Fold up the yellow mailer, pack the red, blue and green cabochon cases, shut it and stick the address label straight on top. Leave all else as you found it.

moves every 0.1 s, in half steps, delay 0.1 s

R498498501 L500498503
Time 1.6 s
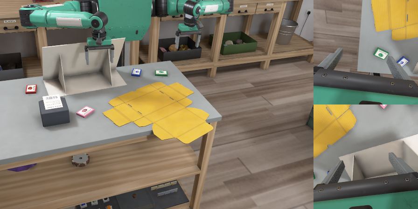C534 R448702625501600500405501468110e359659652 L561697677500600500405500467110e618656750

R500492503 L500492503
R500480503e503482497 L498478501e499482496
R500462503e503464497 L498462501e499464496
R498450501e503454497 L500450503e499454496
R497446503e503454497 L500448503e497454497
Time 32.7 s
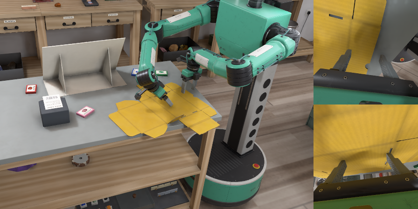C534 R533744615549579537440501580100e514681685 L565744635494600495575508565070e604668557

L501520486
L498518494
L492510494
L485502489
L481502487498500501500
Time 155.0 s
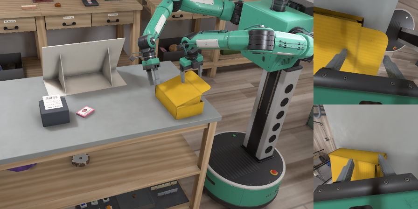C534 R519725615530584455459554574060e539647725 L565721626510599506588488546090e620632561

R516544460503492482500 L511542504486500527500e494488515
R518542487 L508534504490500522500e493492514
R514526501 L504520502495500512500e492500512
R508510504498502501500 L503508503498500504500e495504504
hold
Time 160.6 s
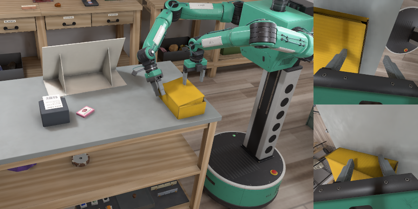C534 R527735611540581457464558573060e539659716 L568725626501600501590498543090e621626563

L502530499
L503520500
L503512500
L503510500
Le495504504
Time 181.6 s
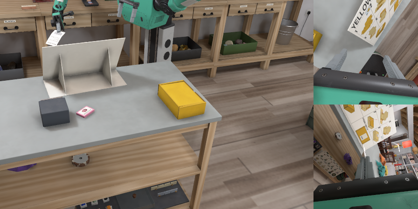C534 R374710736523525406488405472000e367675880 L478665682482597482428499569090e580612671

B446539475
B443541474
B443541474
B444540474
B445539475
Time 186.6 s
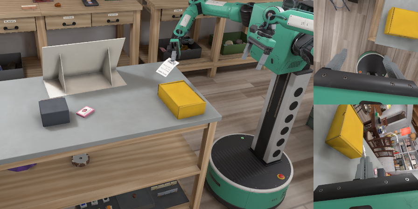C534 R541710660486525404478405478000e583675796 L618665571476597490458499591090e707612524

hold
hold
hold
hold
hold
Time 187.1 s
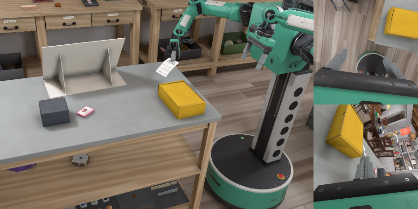C534 R541710660486525404478405478000e583675796 L617665572476597490458499591090e707612524

R505498493500502500500 L490508503502500499460
R508498485 L472518507503500497460
R514500470500506500500 L449534514505500493460
R517500457500510500500 L432546518508500491463
R523500447500510500500 L420552520509500489500
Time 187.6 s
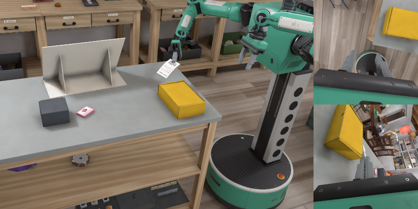C534 R543710656483525405477405479000e581674794 L609670574480598492458498591039e699610525

R527500441500512500500 L420554520509502489500e399498522
R528500440500512500500 L421554521509502489500e401502525
R530500439501512502500 L421552521509500489500
R528500440501514502500 L419554521509500489500
R528500437500514500500 L419554521509500489500
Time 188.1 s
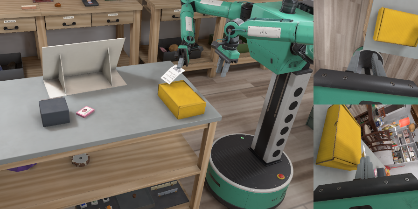C534 R550711638471525408475405482000e566666776 L585687579492600502458495591030e668612532

R527502438500512500500 L421552521509500492500
R530500439498512501500 L421550521509500492500e412538535
R530498439498512501500 L421552521509502489500e408544540
R528500440500512500500 L419552521509502489500e409550544
R525500445500512500500 L420552520508500491500
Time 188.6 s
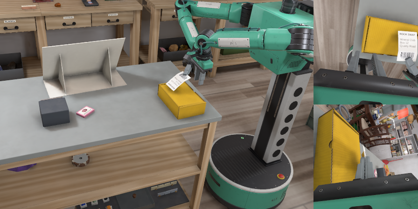C534 R556711623462525411473405485000e558667760 L565700584502600509458492591030e648620539

R524500454500510500500 L424550519508500491500
R517498467500508500500 L443536516508500494500
R512498480 L465522511
R508498491 L485508504503500500500
L497500503
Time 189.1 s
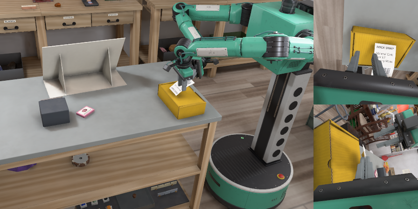C534 R560712614456525414472405487000e554670744 L550711588508599515458490590030e631633549

R503498500
hold
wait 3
L503496497
hold
hold
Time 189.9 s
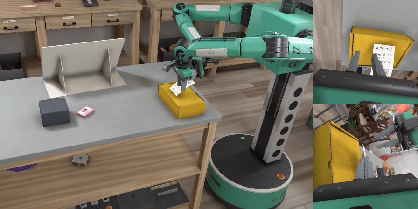C534 R560712614456525414472405487000e554670744 L549710588508598516458489590030e631634549

hold
R500508500500502500500e499502490
R499516498
R497518497
R499518498
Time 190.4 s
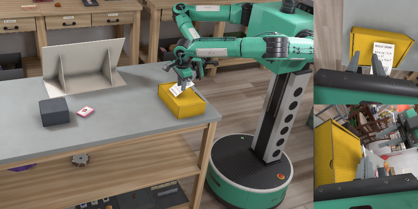C534 R560715613455525414472405487000e554671743 L549710588508598516458489590030e631634549

R504522502
R508528504
R509528505
R512526505
R512524505
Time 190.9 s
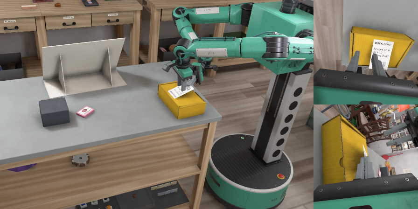C534 R561721614455525414472405487000e555676743 L549710588508598516458489590030e631634549

R511520504e502514496
R508510504e501504494
R506504501
hold
hold
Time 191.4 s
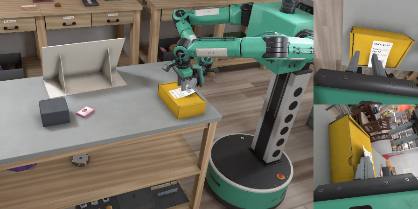C534 R562725615455525414472405487000e555679743 L549710588508598516458489590030e631634549

hold
L500506513
L499514527
L494528549e473512530
L491538565
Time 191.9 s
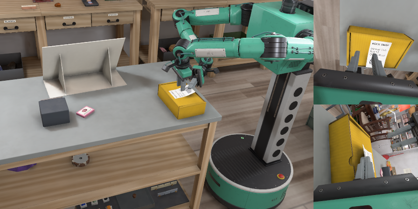C534 R562725615455525414472405487000e555679743 L548714593508598516458489590030e628635552

L491546567
L491548557
L495550541
L498546525
R503498500 L502538512e486522514
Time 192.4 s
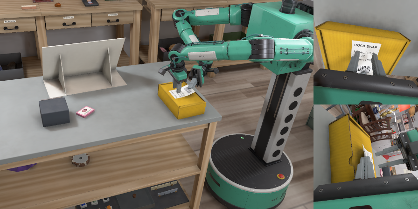C534 R562725615455525414472405487000e555679742 L546726606508598516458489590030e622641559

L503528503
L503514500
L503510500500500500500
hold
hold
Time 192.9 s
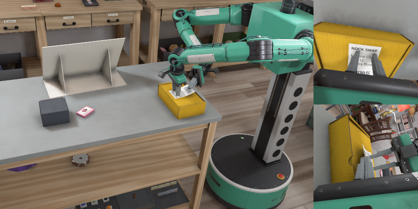C534 R562725615455525414472405487000e555679743 L546729607508599515458490590030e620643560

R503496500500500500516
R503492500
R503490500
R505492503
R518496509
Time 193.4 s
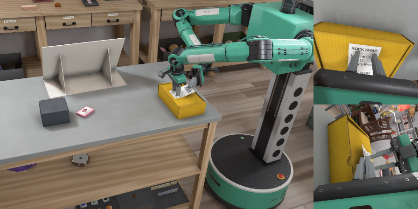C534 R562724615455525414472405487014e555679743 L546729607508599515457490590030e620643561

R531496516
R542498519
R546498521e502508506
R531494524e503500513
R502484527e504488530
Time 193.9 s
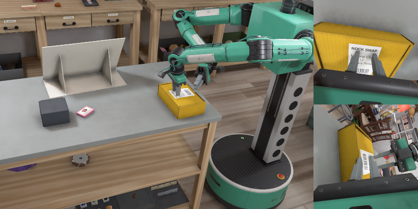C534 R572723620455525414472405487016e556680745 L546729607508599515457490590030e620643561

R482474541e508474553 L504500502
R474466556e513462572 L511488504
R470462564e520456583 L533480514
R473460562 L557476525500500500500
R482468547 L567490527
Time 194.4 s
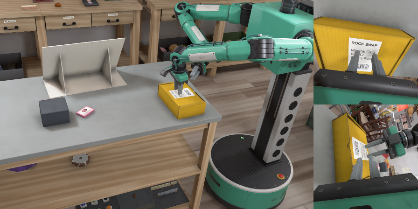C534 R565716633455525414472405487016e559673760 L550727609508598515458490590030e622641559

R489480530 L564508527
R495492512 L541520515e505498493
R497496503 L517522504
L504516502
L503510500
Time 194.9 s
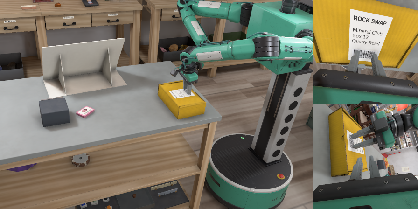C534 R563712639455525414472405487016e563669770 L560730614508599515457490590030e625637556

L503510500
L503508500
L503496500
R502500499 L503480500
L504458499
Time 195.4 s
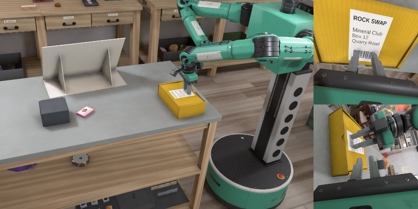C534 R563713638455525414472405487016e563669770 L560729614509599515457490590030e625637556

L506448501
L504464499
L502486499
hold
hold
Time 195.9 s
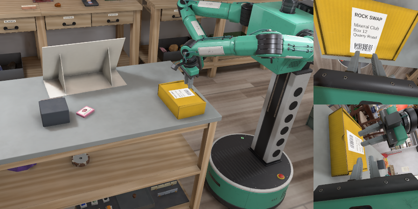C534 R563712639455525414472405487016e563669770 L560722614508598515458490590030e627634555

hold
hold
R504498499
R504498499
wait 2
R503482497500500500540 L508492485497500503540e506488498
R503464497500500500540 L514484467495500504500e520480483
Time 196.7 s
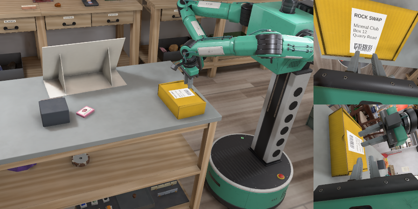C534 R563712639455525414472405487016e563669770 L560722614508599515458490590030e626634555

R502438499501500502540 L522470442492500509500e537468469
R504424499501500502526 L531462422488500510500e551464458
R504430499 L535452411486498512500e561458454
R503452497 L536452410486498512500e563460457
R500476500 L533454412486500512500e564462462
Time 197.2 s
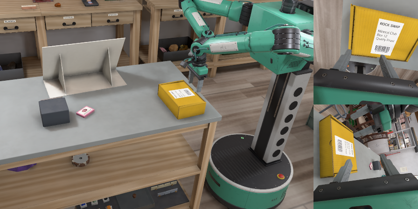C534 R563696638455525414472405487070e563657771 L568711593498600504457495590070e642622544

L532458416488500510500e561470464
L524466435491500508500
L517478457493500504500
L509490479
hold
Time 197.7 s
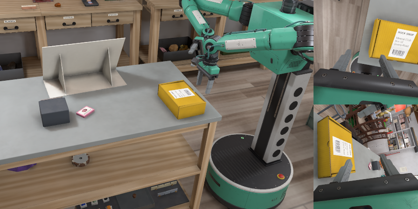C534 R563695638455525414472405487070e563657771 L573704578492600497458500591070e653617537

L503498500498500501500
hold
hold
hold
hold
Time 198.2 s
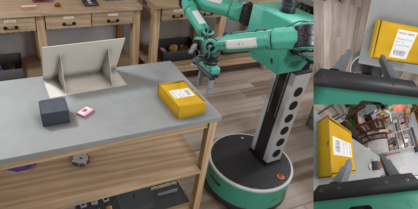C534 R563695638455525414472405487070e563657771 L573704578492600496458500591070e654616537

hold
hold
hold
hold
hold
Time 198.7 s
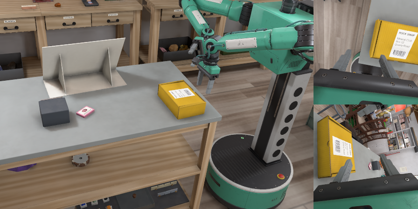C534 R563695638455525414472405487070e563657771 L573704578492600496458500591070e654616537

done
